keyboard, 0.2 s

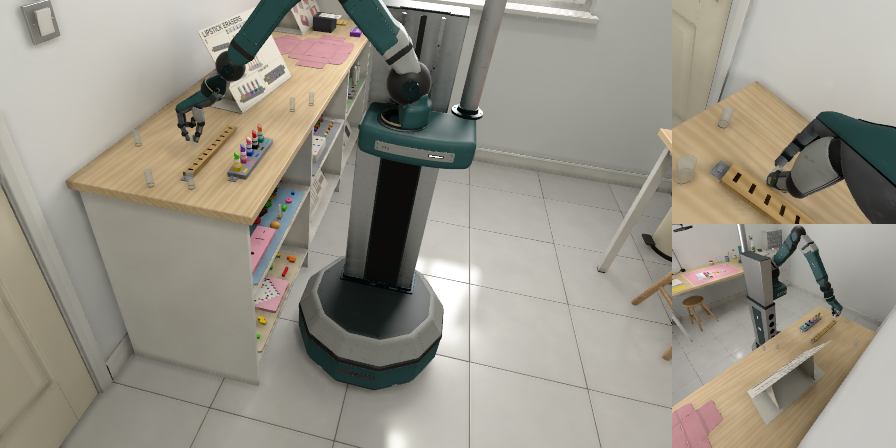R -367 623 1157, -4 99 -13, -97 -1 23, 1, tips 15 35 125, 16 59 126, 6 44 69. Base. Camera 1526, 4 62 79, 100 -6 0

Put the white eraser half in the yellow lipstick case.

> d1 r8 x1
